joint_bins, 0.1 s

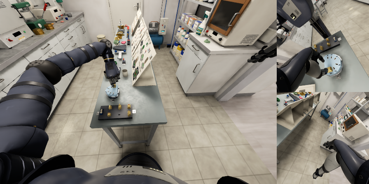R joints 8 104 28 117 -80 83 -147, 417 -376 348, 0 0 -100, 100 0 0, 96, tips 15 -12 123, 21 106 124, 4 106 125, -13 107 122, -28 104 102. L joints 88 31 -91 60 120 -109 -124, 544 221 98, 1 0 -100, 92 40 1, 12, tips 15 -28 125, 15 -66 126, 7 -44 67, -10 -40 61, -22 -41 54. Torso joints 701. Base. Head 6 50. Camera 128 7 528, 64 7 -77, 10 -99 0

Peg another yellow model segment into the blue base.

128 128 128 128 128 128 128 255 128 128 128 128 128 128 128 128 128 128 128 128 128 128 128 126 147 132 156 133 150 166 34 128 128 128 128 128 128 128 128 128 128 128 129 128 128 128 128 128 128 128 128 128
